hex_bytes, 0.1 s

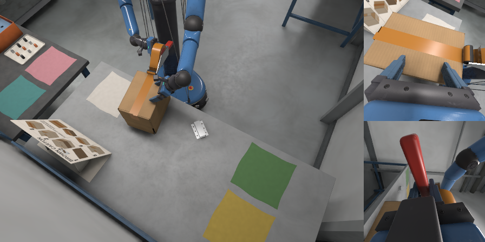R -147 1051 971, 88 -6 -48, 8 -96 27, 26. L -191 1017 658, -69 70 16, 23 0 97, 94. Base. Camera 1239, -4 90 43, 100 5 0

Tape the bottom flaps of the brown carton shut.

81C77F8017E2801763FEE800800800800800800009800800800
